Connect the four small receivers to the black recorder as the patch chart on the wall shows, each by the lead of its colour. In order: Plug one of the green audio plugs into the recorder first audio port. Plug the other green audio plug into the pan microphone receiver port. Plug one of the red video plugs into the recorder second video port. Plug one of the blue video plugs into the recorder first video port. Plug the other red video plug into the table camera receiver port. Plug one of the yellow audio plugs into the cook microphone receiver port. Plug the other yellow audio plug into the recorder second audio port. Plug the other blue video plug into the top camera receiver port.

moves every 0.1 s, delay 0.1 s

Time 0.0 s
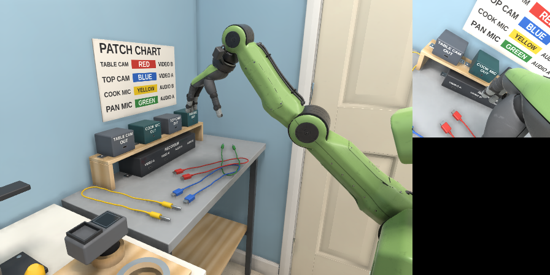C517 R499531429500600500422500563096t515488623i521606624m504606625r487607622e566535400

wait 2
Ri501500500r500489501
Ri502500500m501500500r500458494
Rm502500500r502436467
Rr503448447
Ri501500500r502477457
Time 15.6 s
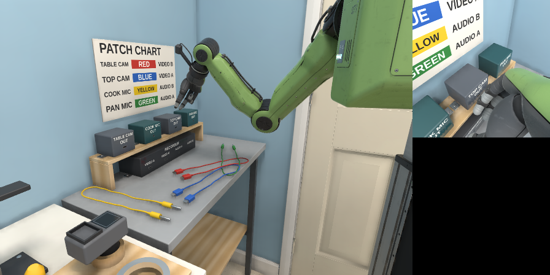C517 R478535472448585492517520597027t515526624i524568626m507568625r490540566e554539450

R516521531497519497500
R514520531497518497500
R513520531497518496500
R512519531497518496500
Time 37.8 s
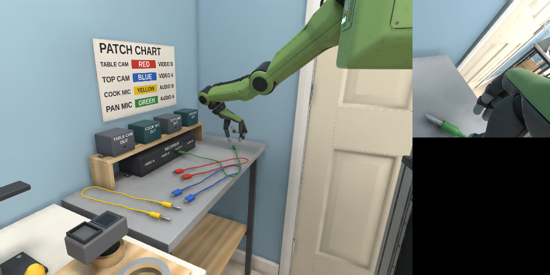C517 R532576507507599490599492493027t515526624i524568626m506568625r490540566e551509462

hold
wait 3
R500500501
hold
hold
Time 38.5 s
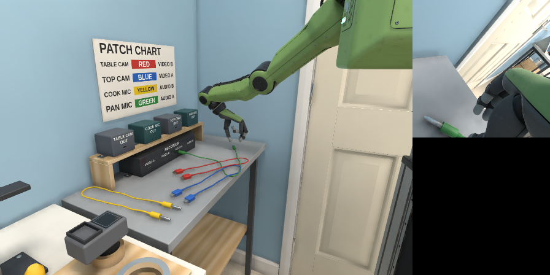C517 R532576507508599490599492493027t515526624i524568626m506568625r490540566e551509462

hold
R500509505506496503500
R501518510512493506500
R502522509512492507500
R501520506509493506500
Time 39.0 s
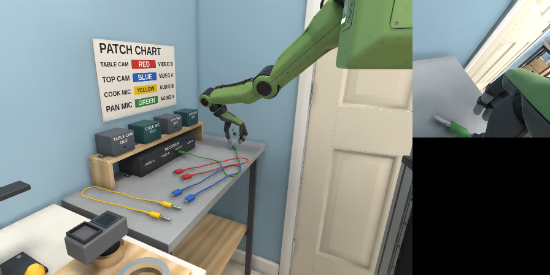C517 R533581510502600501600498499027t515526624i524568626m506568625r490540566e558516460

R500517503505497504500
R499513501
R499507500500500501500
hold
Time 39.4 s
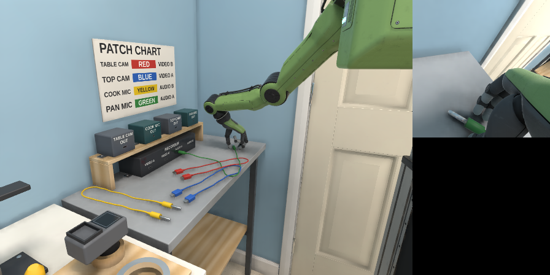C517 R533587511497600507600503503027t515526624i524568626m506567624r490540566e560517458

Rt500505500i500494500m500496501
hold
Rt500505500i500494500
Rt500504500i500494500m500496501
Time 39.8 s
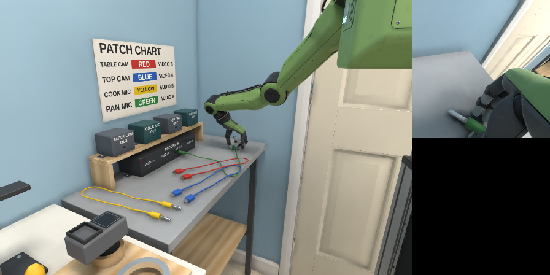C517 R533587511497600507600503503020t515529624i524564626m506565625r490540566e560518458

Rt500504500i500494500m500496501
Rt500504500i500494500m500496501
Ri500495500m500496501
Rt500500499i499499499m500495500
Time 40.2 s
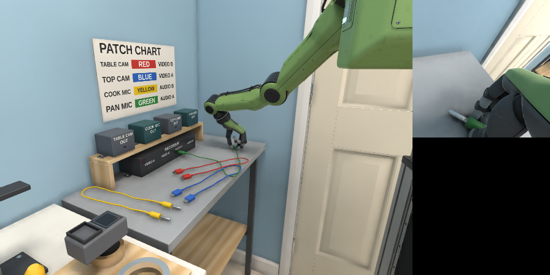C517 R533587511497600507600503503012t515532625i524558626m506560625r490540566e560518458

Rt500504499i499496499m500499500
Rt501510497i499494498m500499499r500500499
Rt501516495i499492497m500498498r500500497
Rt501517495i498492497m500496498
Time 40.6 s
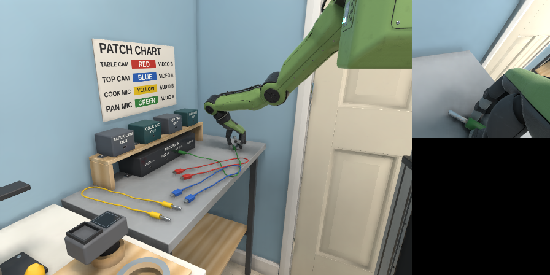C517 R533587511497600507600503503010t515532624i524556626m506558625r490540566e560518458

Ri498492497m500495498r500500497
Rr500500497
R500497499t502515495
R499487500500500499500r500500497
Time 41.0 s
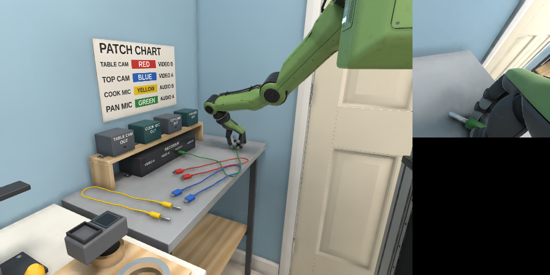C517 R532587511496600507600503503009t515534624i524557626m507558625r490540562e560518458

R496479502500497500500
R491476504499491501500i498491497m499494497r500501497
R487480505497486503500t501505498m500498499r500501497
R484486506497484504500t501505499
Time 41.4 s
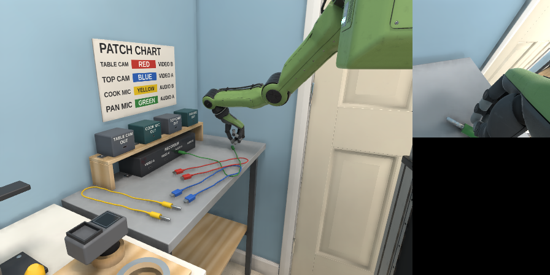C517 R530578513495600506599504512000t515544621i523552624m506554623r490541558e562518460

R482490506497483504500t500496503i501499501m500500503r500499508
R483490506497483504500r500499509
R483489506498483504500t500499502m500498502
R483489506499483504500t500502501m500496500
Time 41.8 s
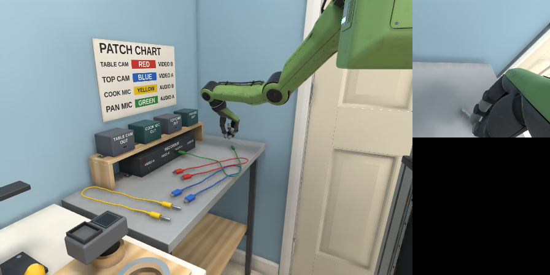C517 R523574514489599500594510534000t515541624i524552625m506554625r490540563e562517460

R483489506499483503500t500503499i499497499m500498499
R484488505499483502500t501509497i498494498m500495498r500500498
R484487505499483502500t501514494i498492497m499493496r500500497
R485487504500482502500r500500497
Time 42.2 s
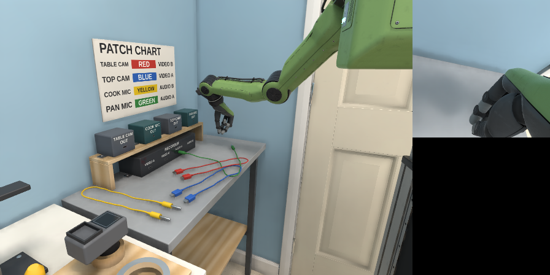C517 R515568517485599494579516559000t515542624i524550625m506551625r490540565e562516461

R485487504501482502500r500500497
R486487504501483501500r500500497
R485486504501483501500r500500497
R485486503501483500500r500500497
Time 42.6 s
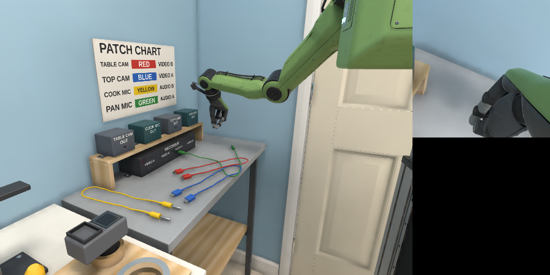C517 R509562519486598490560516578000t515544623i524549625m505550624r490540561e562515462

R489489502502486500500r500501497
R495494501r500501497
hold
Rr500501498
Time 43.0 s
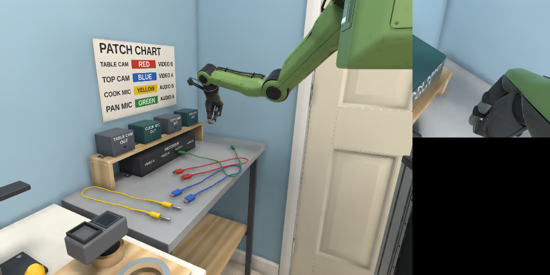C517 R505559520487599490547515587000t515544623i524549625m505550624r490541557e562515463

Rr500501499
R503504499499504500500t501509497i498496498m500497498r500501500
R508509498497511499500t501498499i499504500m501505500r500499504
R512513498496516498500t500487501i500514501m501515501r500497507
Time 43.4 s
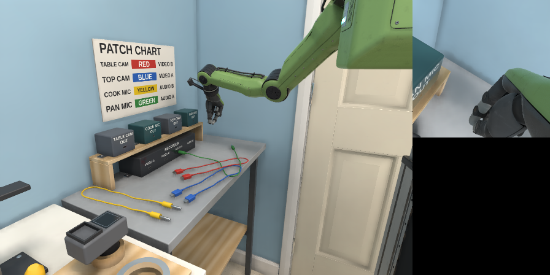C517 R507561519487599489554516583000t515543623i524550625m506551624r490542557e562515462

R514514497496518497500t500483501i501515501m501517501r500497507
R514513496496518496500i500514500r500499506
R515512495496517496500r500501504
R515512494497517496500t500497500
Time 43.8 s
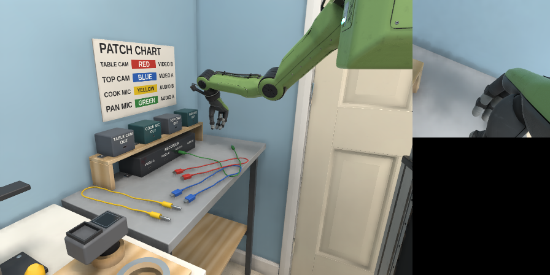C517 R513566518488598486574518564025t515527624i524566625m507568625r490540565e559513462

R516512493498518495500
R516510492498517495500
R515509492498517494500
R516508491498517494500
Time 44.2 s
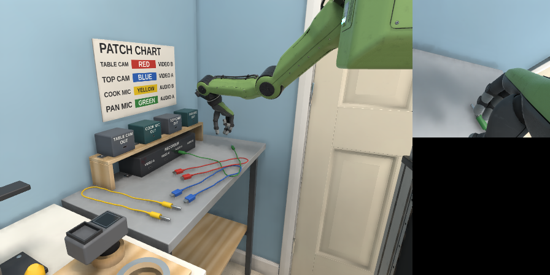C517 R519571515492599486588514545027t515526624i524568625m507568625r490540566e557513462

R516508490499517493500
R516507489499517493500
R516506489499516492500
R516505488500516492500
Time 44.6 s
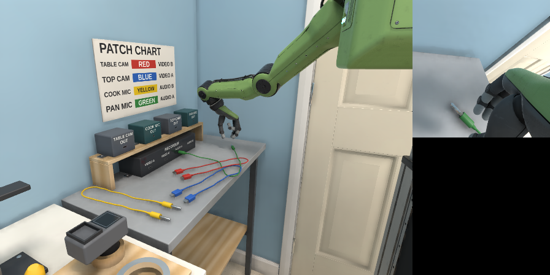C517 R527575510499599486598503518027t515526624i524568625m507568625r490540566e553510462

R516504487500516491500
R512503489500512493500
hold
R502499498500501499500
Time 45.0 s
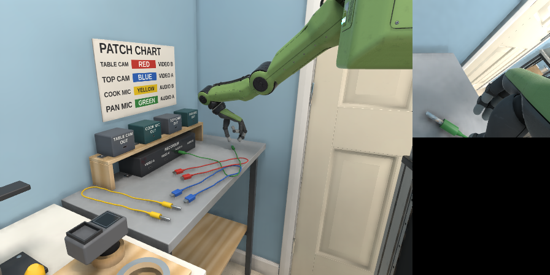C517 R531576506506599486600494501027t515526624i524568625m507568625r490540566e551509462

R501499500
hold
hold
R500510506505497503500
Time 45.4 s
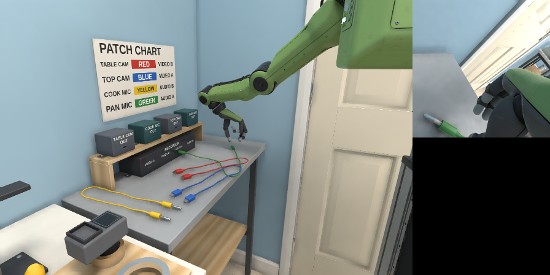C517 R532576506507599486600493500027t515526624i524568625m507568625r490540566e551509462

R500519511510494506500
R500522511510494507500
R499520508508495506500
R499516504505498504500
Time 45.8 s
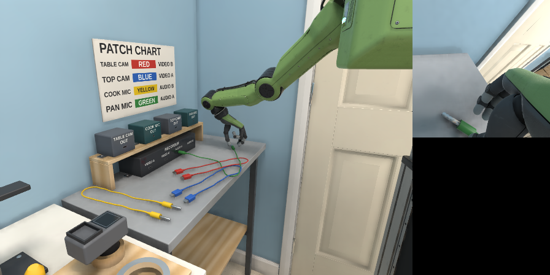C517 R531584511498600499600502508027t515526624i524568625m507568625r490540566e557515460

R499512501502500502500
R499506500500500501500
hold
Rt500505500i500496500m500495500
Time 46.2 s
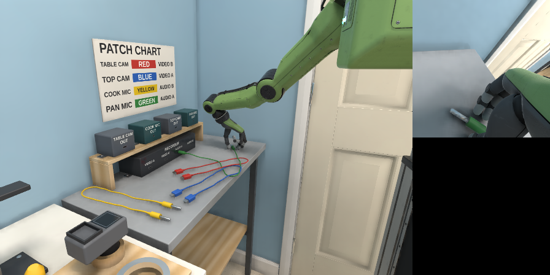C517 R531587511496600501600504508027t515526624i524568625m507568625r490540566e557515459

hold
Rt500505500
Rt500504500i500496500m500495500
Rt500503500i500496500
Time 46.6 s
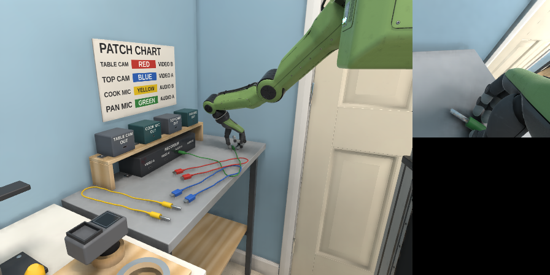C517 R532587511496600501600504508017t515531624i524565625m507563625r490540566e557515459

Rt500504500i500495500m500495500
Rt500504500i500495500m500495500
Rt500499500i500495500m499500500
Ri500495500
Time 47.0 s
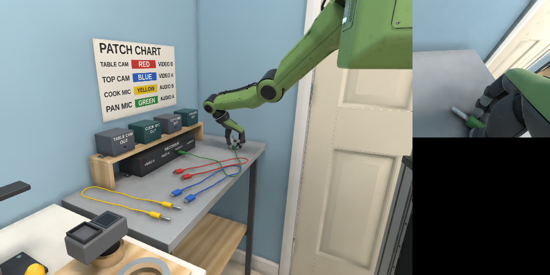C517 R532587511496600501600503508011t515533625i524561625m507559626r490540566e557515459

Ri500494500m500501500
Rt500507498i499498499m500497499r500500499
Rt501513497i499496498m500494498r500500497
Rt502517495i498495497m500492497
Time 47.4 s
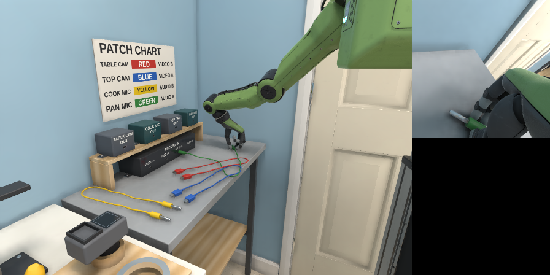C517 R531587512496600501600504508010t515534624i524559625m506559625r490540565e557515459

R499498499i498493497r500500497
R499489500500500499500t501514496r500500497
R500480504500497499500
R501475508500492499500i499494498m499493497r500500497
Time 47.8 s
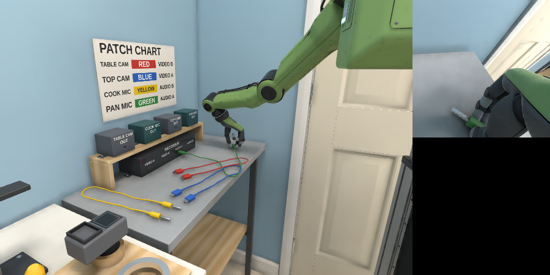C517 R531583512498600501599502510009t515535624i523558625m507558625r490541561e559516460

R502477511500489500500
R501483514500486501500r500501497
R500488516499484501500
R500490515499484501500
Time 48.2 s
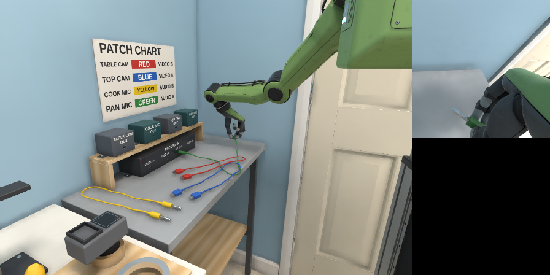C517 R531575518496600499595504530009t515535624i523558625m506558625r490541558e565516462

R500491511500488501500r500501498
R500495505
R500499501500499500500
R500500500
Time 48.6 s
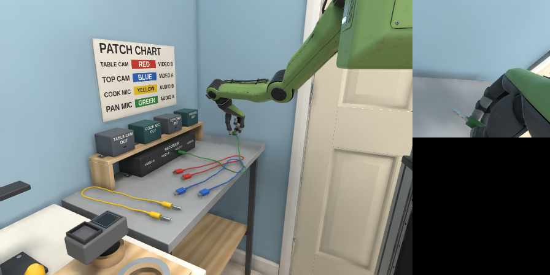C517 R531572521496600499591504540009t515535624i523558625m506558625r490542556e567516464

hold
hold
B500500505
B500500519
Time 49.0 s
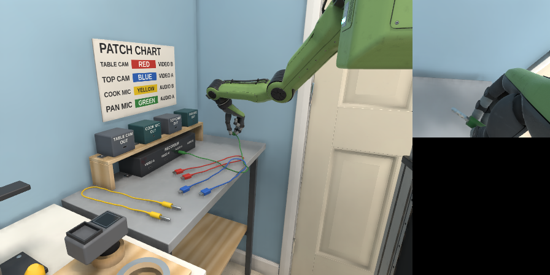C517 R531572521496600499591504541009t515535624i523558625m506558625r490542556e566516464

R499500499 B500500537
R498500498500499500500 B500500550
R498499498 B500500555
B500500551
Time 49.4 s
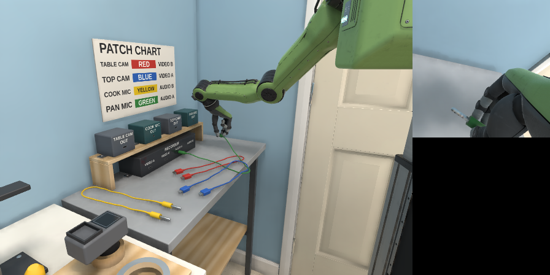C517 R513572512496600498586505551009t515535624i523558625m506558625r490542556e557516460

R501500500 B500500537
B500500518
R501500502
R501500502t500514495i500495498r500501499
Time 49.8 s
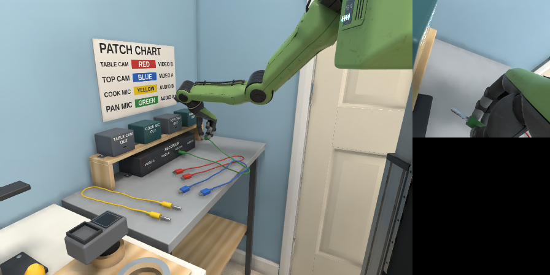C517 R499572504496600498581504559009t515535624i523558625m506558625r490542556e546516455

hold
hold
hold
R507493505501494498500
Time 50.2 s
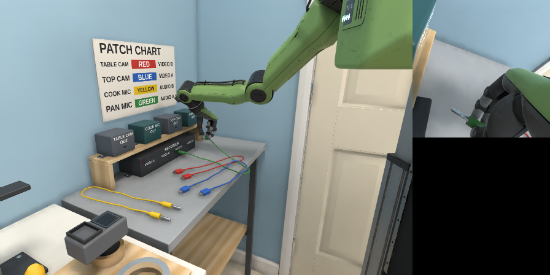C517 R500572504496600498581504559009t515535624i524559625m506558625r490543555e546516456

R513487511501487496500
R513484514501485495500
R510484514501485495500
R505483515501484496500
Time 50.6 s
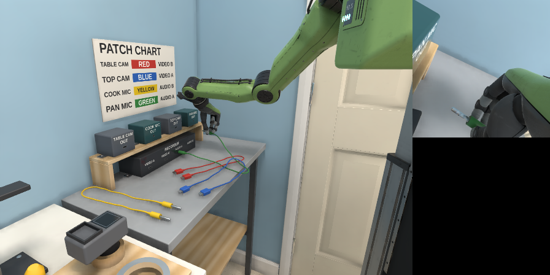C517 R504567509502600499569499572009t515535624i524559625m506558625r490543555e552516459

R500483518501484496500
R495484521500486498500
R490486522499489499500
R486491519498493501500
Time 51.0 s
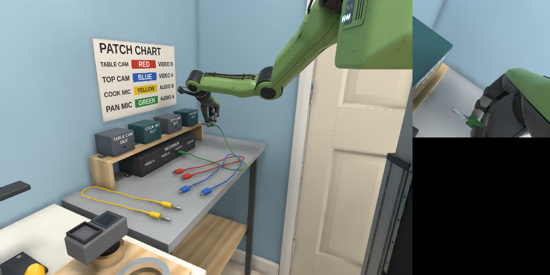C517 R503559519507600500550496587009t515535624i524559625m506558625r490543555e555512464

R484497513497497503500
R486500508497499503500i499495499m499492496
R489499505497500502500
R494499503
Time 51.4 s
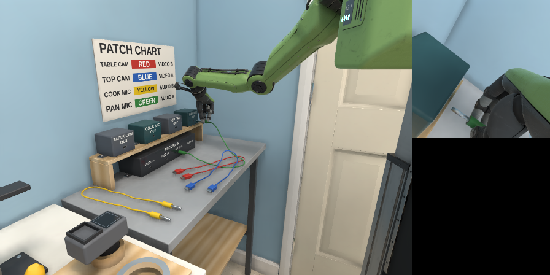C517 R497559523503600495547503588009t515535624i524559625m506558625r490543555e548508464

R498500501500500501500
R500500500
hold
hold
hold
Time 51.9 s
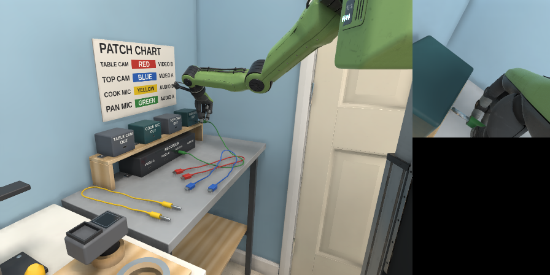C517 R496559523502600495547503588009t515535624i524559625m506558625r490543555e547508464

R498500501
R496499503499499501500
R495499503498499501500
R495500502
R495500502499500501500
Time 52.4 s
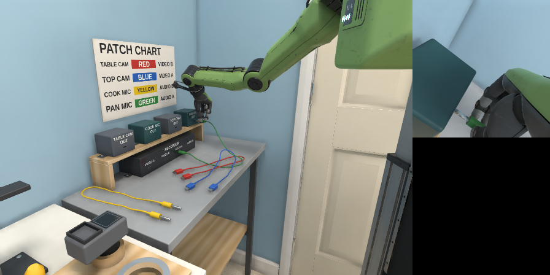C517 R495558524502600494547505588009t515535624i524559625m506558625r490543555e545507464

R496499503499500501500
hold
R499500500
R500500500500500500500
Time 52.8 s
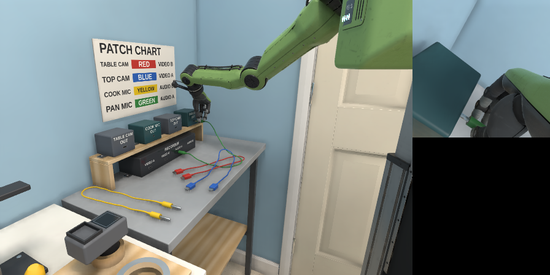C517 R494558525500600492546507588009t515535624i524559625m506558625r490543555e543505464

R500500500
hold
hold
R498499501500499500500
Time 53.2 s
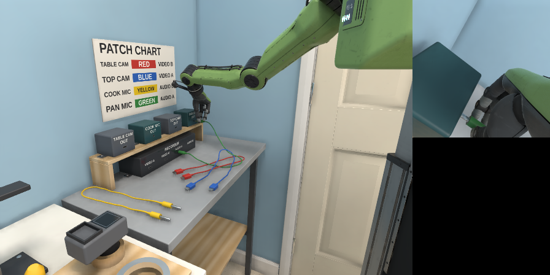C517 R493559525500600492546507588009t515535624i524559625m506558625r490543555e543505464

R497499502500498501500
R496500503499499501500
R495500503498500501500
R493500503498500502500
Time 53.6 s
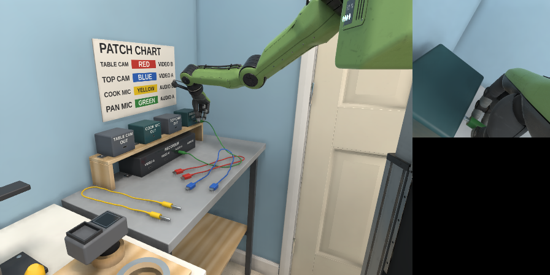C517 R493559526500600491545509589009t514535624i524558625m505558625r490543555e542504464

R493500503
R498500501t502510497i499496499m500495498
R500501498t502506498i500497499m500496498r500500501
R501502498501500499500t500499500i500501500m500499500r500500501
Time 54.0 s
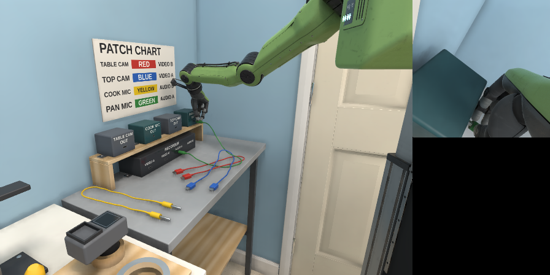C517 R491558527498599490545510589001t513540622i524557625m505556624r490543555e540502464

R502503499t499496501i500502500m500501500r500500499
Rt499495501i500503500m500503500r500500499
R501502499t499494501i500504500m500504500
Rt500495500i500504500m500504500
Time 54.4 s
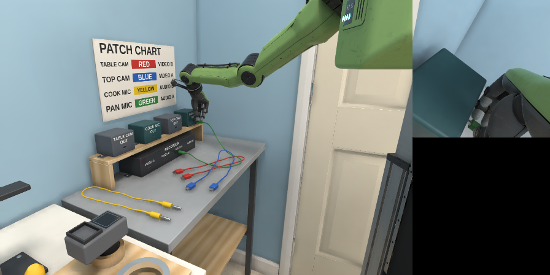C517 R491558526498600490545509589009t512535623i524560625m505559624r490543555e541503464

hold
hold
R501500499t501498501m500502501r500498504
R508501496503501498500t502498501i500501500r500499506
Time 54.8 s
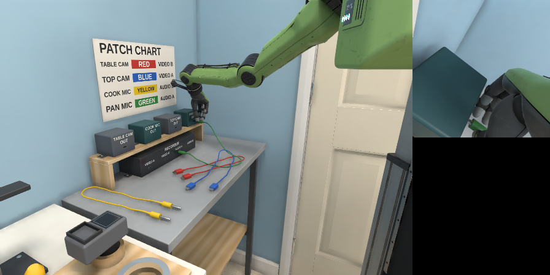C517 R491559526499600490545509589015t512532623i524563625m505561624r490543556e541503464

R515503492506502497500t502498501m501502501r500500507
R519503489507502497500r500499506
R518502488506501497500t501504500i500497500m501497500r500498506
R510501492t501505500m500496500
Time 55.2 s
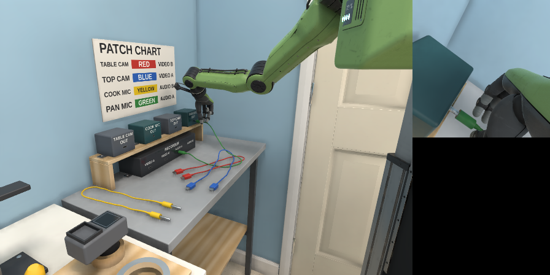C517 R498559523502600499547500588018t514530624i524564625m506563625r490541563e549509464

Ri500496500m500495500
R499500500500500500500t501504500i500496500m500495500
R499500501t500504500i500496500m500495500
R499499501i500496500m500495500
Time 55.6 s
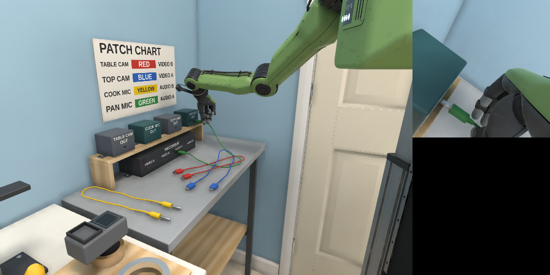C517 R499560522503600500547498588006t515536624i524558625m506556625r490540566e552511464

R498499501499500500500t500504500i500496500m500495500
R496499501499500501500t501504500i500496500m500495500
R494499502499500501500t501505500i500495500m500495500
R492499504498500501500t501507500i500501500m500494500
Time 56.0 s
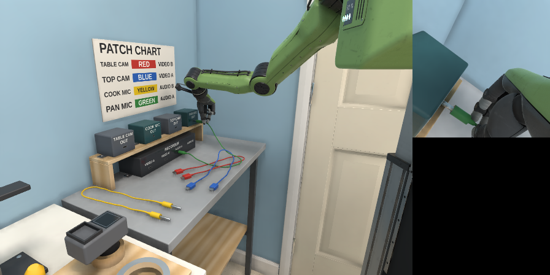C517 R499559523502600499547500588002t513537625i524555626m507552626r490540566e551510464

R490499506497500502500i499498500m500498499
R488500506497500502500t502511497i499495499m499494497r500500499
R488500507497500503500t503517494i498491497m499491495r500500497
R486500508497499503500t505520492i498489496m499489494
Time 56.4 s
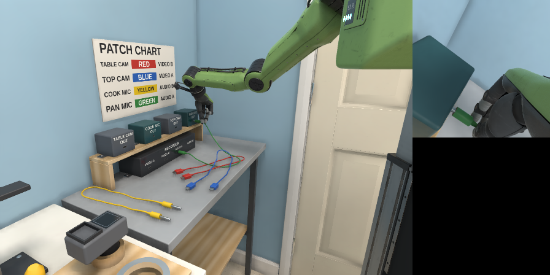C517 R496559524501600494548505588001t512537626i524554626m507552627r490540566e546507464

R486500507497499503500r500500497
R489499504m498490495r500500497
Rr500500497
Rr500500497
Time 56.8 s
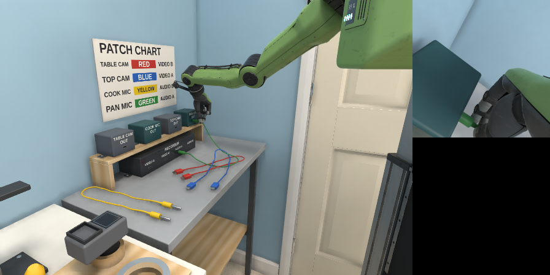C517 R494559526499600490548509587000t510538625i524552626m507550626r490540561e542504464

Rr500500497
R492499501t506520494i498493498
R496499498503499501500t506513496i499498499m499498498r500500501
R501499495505499499500t505499499i501508500m500510499r500500505
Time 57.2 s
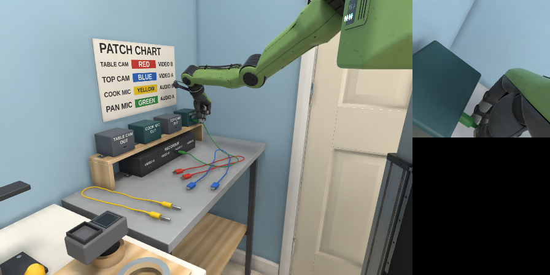C517 R494559526499600491548509587000t510538625i523553626m507550626r490540559e542504464

R502499496t505489499i501509499m500517499r500500507
R502498499t504500500i500500499m500503500
R506488497502501498500t501493500i500506499m500507500
R512480494503500496500t500490500i500511500m499509500
